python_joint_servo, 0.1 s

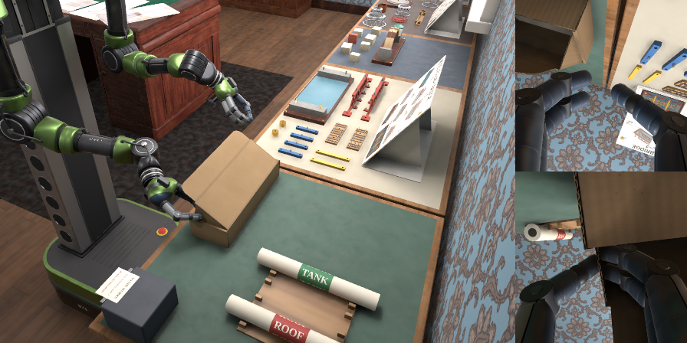R joints -19 -9 91 -76 -60 -12, 591 -191 83, 94 0 -33, 2 100 3, 0, tips 0 -7 144, 12 5 145, -12 7 146. L joints -8 -15 121 -36 -69 -59, 529 205 142, 76 -20 -62, 6 97 -24, 19, tips 0 19 145, 12 -18 147, -12 -18 146. Torso joints 633. Base. Camera 1053 -827 843, -33 71 -62, 90 43 2
right.servo_j([-0.327, -0.149, 1.594, -1.324, -1.048, -0.206])
right.gripper.move(0.000)
right.move_thumb(0.000, -0.007, 0.144)
right.move_index(0.012, 0.005, 0.145)
right.move_middle(-0.012, 0.007, 0.146)
left.servo_j([-0.144, -0.266, 2.108, -0.636, -1.207, -1.031])
left.gripper.move(0.019)
left.move_thumb(0.000, 0.019, 0.145)
left.move_index(0.012, -0.018, 0.147)
left.move_middle(-0.012, -0.018, 0.146)
torso.move(0.633)
base.move(0.000, 0.000, 0.000)

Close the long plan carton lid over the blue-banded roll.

right.servo_j([-0.327, -0.148, 1.592, -1.328, -1.049, -0.203])
right.move_thumb(0.000, 0.019, 0.129)
right.move_index(0.012, -0.018, 0.132)
right.move_middle(-0.012, -0.014, 0.134)
left.servo_j([-0.053, -0.095, 2.117, -0.393, -1.468, -1.317])
left.gripper.move(0.020)
